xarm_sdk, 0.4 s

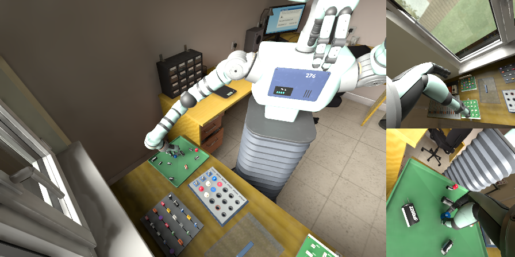R 214 -522 27, 0 0 -100, -50 87 0, 5, tips 13 27 105, 13 54 105, 5 37 57. L 399 -79 740, 0 0 -100, -100 0 0, 81, tips 13 10 103, 18 -89 104, 3 -90 105. Base. Camera 777 -187 875, -67 -25 -70, -30 95 -5
right.set_servo_cartesian([214.1, -521.7, 27.3, -179.8, 0.0, -150.0])
right.set_gripper_position(56)
right.move_thumb(12.8, 27.3, 104.7)
right.move_index(13.2, 53.7, 105.3)
right.move_middle(5.2, 36.6, 56.6)
left.set_servo_cartesian([399.3, -79.1, 739.8, 179.8, 0.0, -89.9])
left.set_gripper_position(850)
left.move_thumb(12.8, 10.3, 103.3)
left.move_index(17.8, -89.0, 104.3)
left.move_middle(3.4, -89.5, 105.3)
base.move(0.0, 0.0, 0.0)

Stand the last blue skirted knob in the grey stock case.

right.set_servo_cartesian([245.5, -465.0, 58.1, -179.8, 0.1, -150.0])
right.set_gripper_position(0)
right.move_thumb(13.1, 33.7, 102.7)
right.move_index(13.9, 48.1, 104.0)
right.move_middle(5.1, 36.6, 56.1)
left.set_servo_cartesian([399.0, -79.2, 739.8, 179.8, 0.0, -89.9])
base.move(-0.1, 0.1, 0.0)
